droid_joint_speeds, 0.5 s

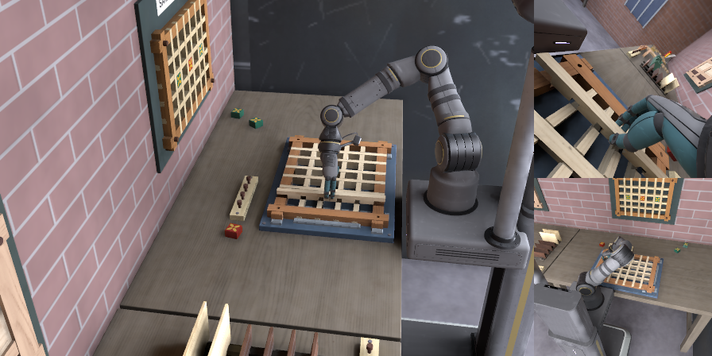R joints 75 48 74 117 -11 52 -89, 396 19 51, 1 0 -100, -1 100 0, 12, tips 13 27 105, 18 51 106, 4 52 105. Torso joints 521. Base. Camera 285 1535 1072, 16 -83 -54, -98 -18 -2

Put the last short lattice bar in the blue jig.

[-0.01, 0.01, -0.02, 0.00, -0.01, -0.02, 0.00, 1.00, -0.004, -0.002, 0.000, 0.000, 0.000, 0.000, 0.000, 0.000, 0.000, 0.000, 0.000, 0.000, 0.000]
